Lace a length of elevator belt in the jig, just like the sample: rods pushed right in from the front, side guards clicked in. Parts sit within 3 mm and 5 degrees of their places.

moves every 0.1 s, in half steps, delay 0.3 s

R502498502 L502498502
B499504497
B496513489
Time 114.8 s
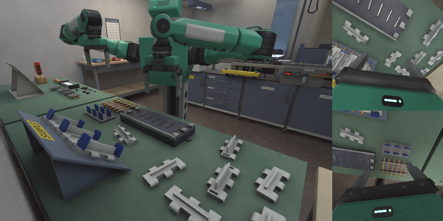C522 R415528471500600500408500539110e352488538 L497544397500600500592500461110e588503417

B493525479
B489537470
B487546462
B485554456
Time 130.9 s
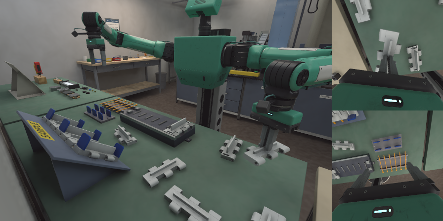C522 R409528487500600500426500567110e414494578 L572572359500600499469501595005e657516397

L429498579502582500500
L429498579500582502500e442496473
L429498577500580502500e436492473
L429496579500582500500
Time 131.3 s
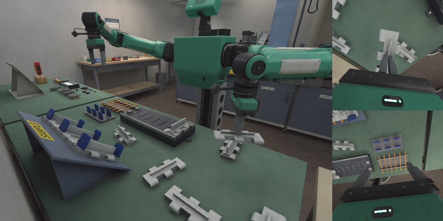C522 R409528487500600500426500567110e414494578 L556571376501600499531500595005e648516392

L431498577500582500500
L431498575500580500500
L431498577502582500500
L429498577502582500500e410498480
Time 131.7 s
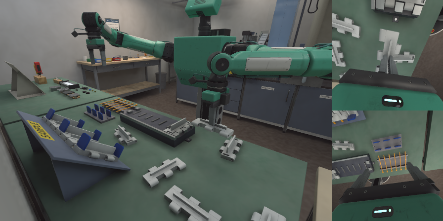C522 R409528488500600500426500567110e414494578 L540571392500600499581501559005e633515386

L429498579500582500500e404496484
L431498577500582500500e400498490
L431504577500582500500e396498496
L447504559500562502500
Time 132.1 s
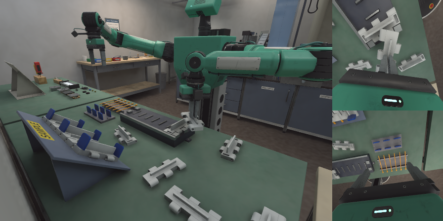C522 R409528487500600500426500567110e414493578 L524571409500600499600500501000e614515382

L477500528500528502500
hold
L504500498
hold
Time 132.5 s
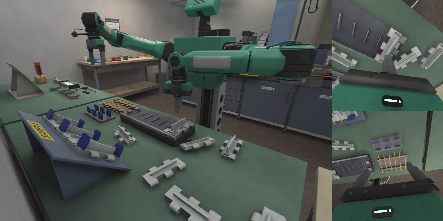C522 R408528488500600500426500567110e414494578 L513572421500600499591499458000e599514382

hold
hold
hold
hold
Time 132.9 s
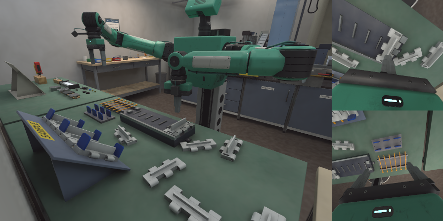C522 R409528488500600500426500567110e414494578 L513572421500600499591500458000e598515382

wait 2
L506500496500488500526
L512500492500474500500
L518502484500452500500
L524504476500434500500
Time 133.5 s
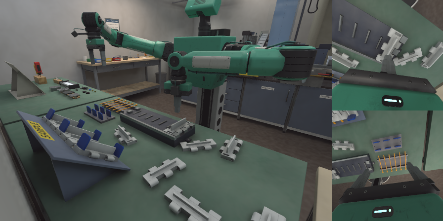C522 R409528488500600500426500567110e414494578 L513572420500600499592500462010e599515382

L529506473500424502500
L529504473500422502500
L529504473500422500500e536502501
L529506473500422500500e534498503
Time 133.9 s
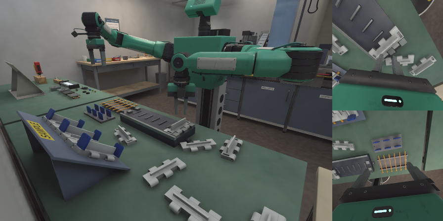C522 R409528488500600500426500567110e414494578 L518573416500600499600500506026e605516382

L529506473500422500500
L529506473500422500500
L529504473500420500500
L531508473498420500500
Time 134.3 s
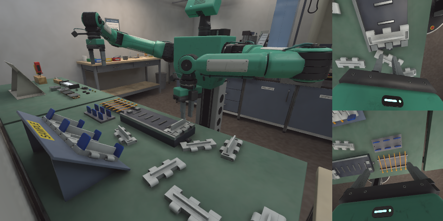C522 R409528488500600500426500567110e414493578 L523574410500600499584501555026e611516382

L529510473498422500500
L528516475500422500500e532502505
L526528474500422500500
L524540476498430500500
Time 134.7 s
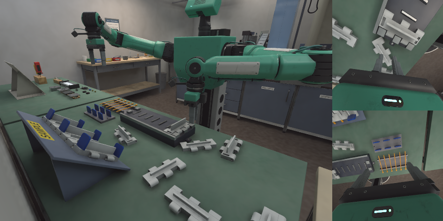C522 R409528488500600500426500567110e414494578 L529576404500600499538501593026e619517383

L516544484498454500500
L508538494500480500500
L502524500
L502512502
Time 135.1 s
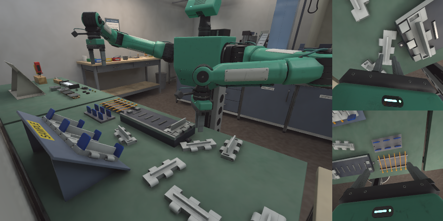C522 R409528488500600500426500567110e414494578 L535585398501600498482502598026e626520385

hold
hold
hold
L500508500
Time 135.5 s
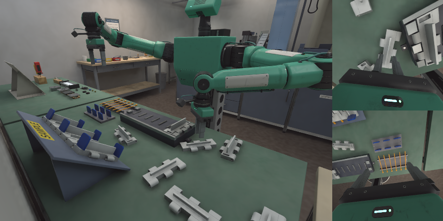C522 R409528488500600500426500567110e414494578 L535588398501600499480501598026e626522385

L500520500500500502500
L500532502
L502538502
L502534500
L502524500
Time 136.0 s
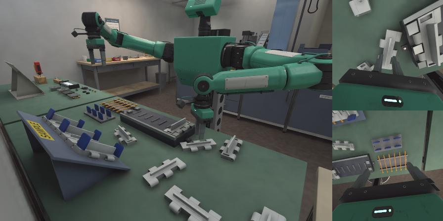C522 R409528488500600500426500567110e414494578 L535591398500600499480501598026e626524385

L500512500
hold
hold
L502498502500500500474
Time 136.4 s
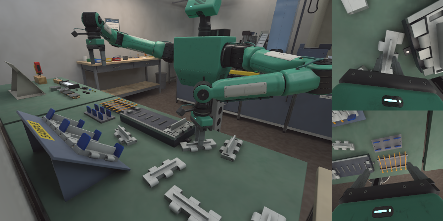C522 R409528488500600500426500567110e414494578 L535598397500600499480501598026e626526385

hold
hold
hold
hold
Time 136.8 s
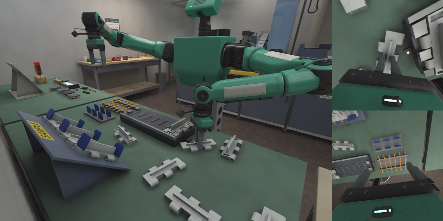C522 R409528488500600500426500567110e414494578 L535598397500600499480501598006e626526385

hold
L502478502
L502454502e504476498
L500420502
L496396508500496500500
L475398532500482500500
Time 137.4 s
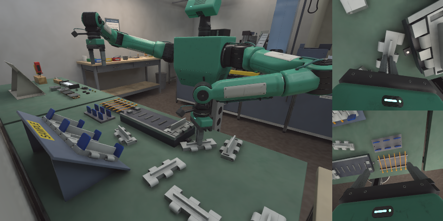C522 R409528487500600500426500567110e414494578 L535596398500600499480501598005e626524385

L451418555500468500500
L435450569500460500500
L431476575500458500500e400486490
L431494579502456500500e396494494
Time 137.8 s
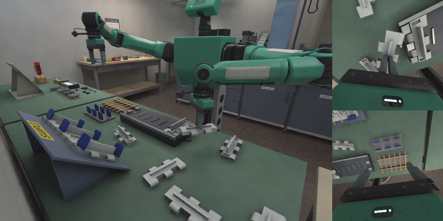C522 R409528488500600500426500567110e414494578 L531575402499600499471501596005e620517383

L431504579502454500500e394502500
L437528571500458502500e402514504
L447548559500464502500e418524508
L469552535500478502500
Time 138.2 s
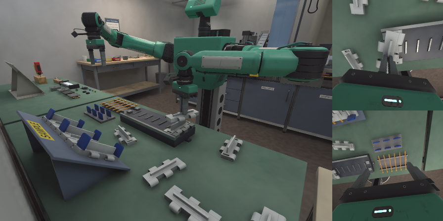C522 R408528487500600500426500567110e414493578 L515571418500600499442501581005e598515382

L492546512
L502524500
L506508498
hold
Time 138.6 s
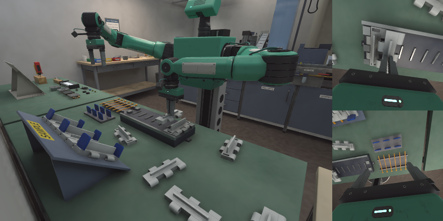C522 R408528488500600500426500567110e414494578 L506581429500600499426501567005e587520383

hold
hold
hold
hold
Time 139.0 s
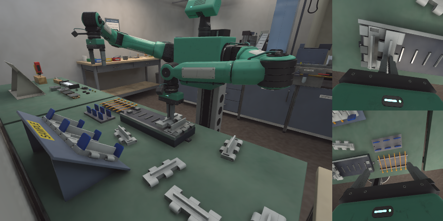C522 R409528488500600500426500567110e414494578 L506583429499600499426500567005e587521383

hold
L502498498
hold
hold
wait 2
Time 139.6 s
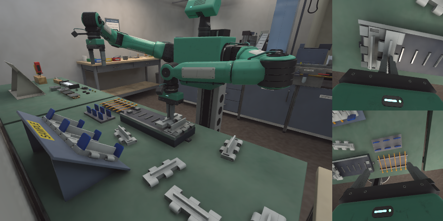C522 R409528488500600500426500567110e414494578 L506583428499600499426500567005e587521383

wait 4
L502504502502500500500
L502512504502500498500
L502518502
L502518502
L502518502
L504514502
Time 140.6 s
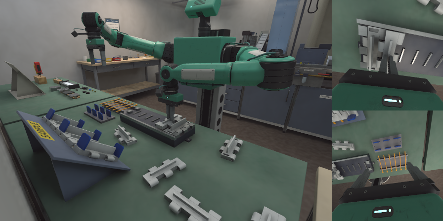C522 R409528488500600500426500567110e414494578 L506586428500600500426501567005e587523383

L504508500
hold
hold
L502500502502498500521
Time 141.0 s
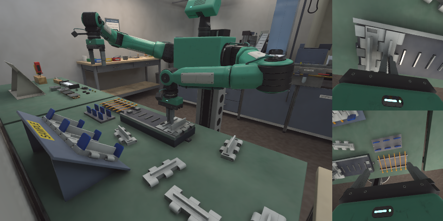C522 R409528488500600500426500567110e414494578 L506589428500600499426500567005e587524384

hold
L504500500500500500500
L502498500
L502494500
L502478500
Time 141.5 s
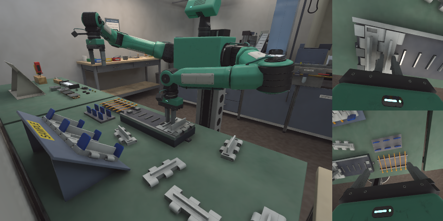C522 R409528488500600500426500567110e414494578 L506590429500600500425500566026e587525384

L506460494
L517444466
L531440435
L542454407
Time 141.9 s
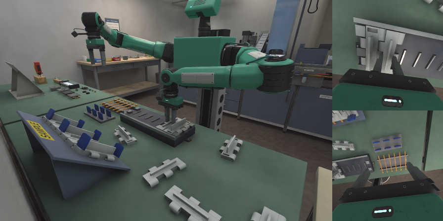C522 R409528488500600500426500567110e414494578 L506587428500600500425500567026e588522383

L548476395e578482495
L550490387
L548496387
L548500389
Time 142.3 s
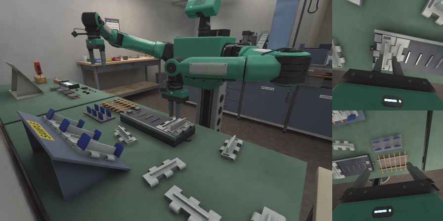C522 R409528488500600500426500567110e414494578 L513576413500600500425500567026e603517382

L548498391
L550498389
L550498387498498500500
L548498389e526498504
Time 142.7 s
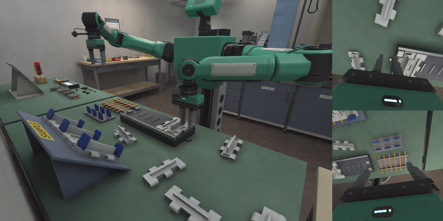C522 R409528488500600500426500567110e414494578 L523576388500600500426500567026e618517383

L546498391e516494502
L546498389
L548500389
L548500391500498500500
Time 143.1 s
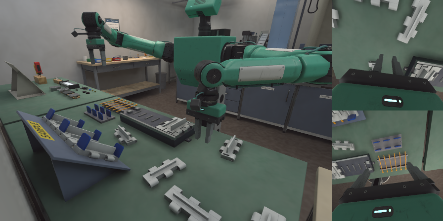C522 R409528487500600500426500567110e414494578 L533576363500600500425500566026e625517384

R502498502 L548500391
L546504391
L544510393
L542526397
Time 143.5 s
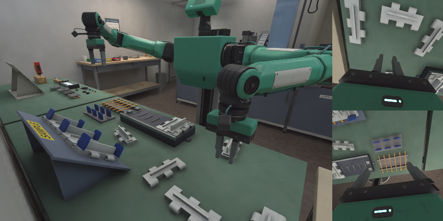C522 R409528487500600500426500567110e414494578 L543576341500600501425500566026e625517384

L536542413
L523548444
L508542478
L500528498
